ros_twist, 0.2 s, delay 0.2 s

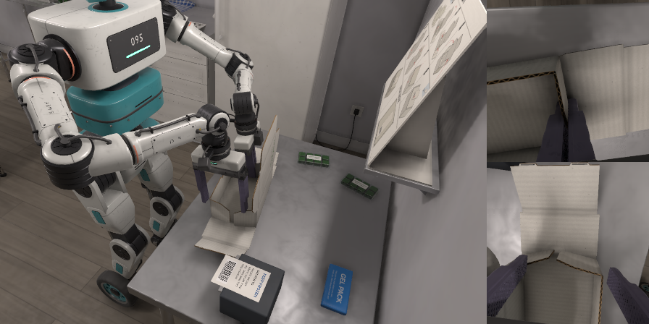R 493 -142 79, 13 0 -99, -99 -3 -13, 109. L 490 72 17, 18 3 -98, -13 99 0, 2. Base. Camera 770 -697 741, -29 71 -64, 91 42 5

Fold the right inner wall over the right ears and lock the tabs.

right_twist: {linear: {x: 0.001, y: 0.000, z: -0.002}, angular: {x: -0.01, y: -0.01, z: -0.01}}
right_gripper: {position: 0.103}
left_twist: {linear: {x: 0.000, y: 0.000, z: 0.012}, angular: {x: 0.00, y: 0.00, z: 0.00}}
left_gripper: {position: 0.036}
cmd_vel: {linear: {x: 0.000, y: 0.000}, angular: {z: 0.00}}
